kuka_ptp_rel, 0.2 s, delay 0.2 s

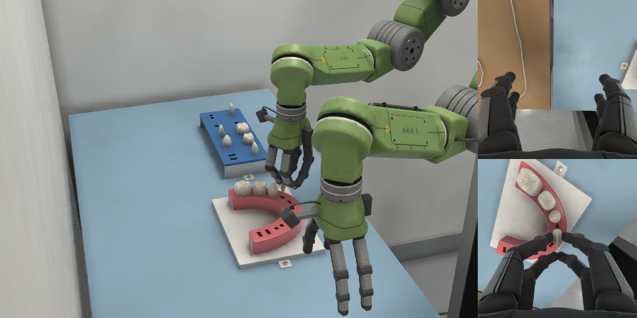R joints -32 -18 64 57 134 129 -53, 422 13 921, 0 0 -100, -78 -62 0, 9, tips 18 -12 146, 18 13 147, -18 6 146, -18 -5 146. L joints 30 -19 72 59 58 -146 127, 426 398 988, 0 0 -100, 14 -99 0, 126, tips 18 74 147, 18 -74 147, -18 -74 147, -18 74 147. Torso joints 806. Base. Camera 666 1193 1677, -10 -86 -51, -99 13 -2

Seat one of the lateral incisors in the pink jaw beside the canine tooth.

R: PTP_REL {A1 0.20, A2 0.28, A3 -0.87, A4 0.11, A5 0.82, A6 -0.72, A7 0.59}
R: GRIP(0.0)
